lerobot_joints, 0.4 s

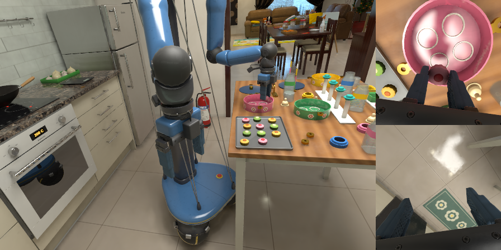R joints 37 29 85 0 -114 -37, 491 -525 201, 0 0 -100, 0 100 0, 94. L joints -1 -13 116 0 -103 -3, 350 211 77, 0 0 -100, 6 100 0, 34. Torso joints 803. Base. Camera 801 -799 519, -63 61 -48, 73 68 -10
{"right_j1.pos": 37.0, "right_j2.pos": 29.2, "right_j3.pos": 84.9, "right_j4.pos": 0.0, "right_j5.pos": -114.1, "right_j6.pos": -37.0, "right_grip.pos": 100, "left_j1.pos": -0.8, "left_j2.pos": -13.3, "left_j3.pos": 116.1, "left_j4.pos": 0.2, "left_j5.pos": -103.0, "left_j6.pos": -2.6, "left_grip.pos": 37, "t1.pos": 803.0, "forward.pos": 0.0, "left.pos": 0.0, "turn_left.pos": 0.0}

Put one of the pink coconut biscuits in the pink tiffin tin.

{"right_j1.pos": 37.0, "right_j2.pos": 29.2, "right_j3.pos": 85.0, "right_j4.pos": 0.0, "right_j5.pos": -114.1, "right_j6.pos": -37.0, "right_grip.pos": 100, "left_j1.pos": -0.8, "left_j2.pos": -13.4, "left_j3.pos": 115.4, "left_j4.pos": -0.1, "left_j5.pos": -102.2, "left_j6.pos": -2.7, "left_grip.pos": 36, "t1.pos": 802.9, "forward.pos": 0.0, "left.pos": 0.0, "turn_left.pos": 0.0}
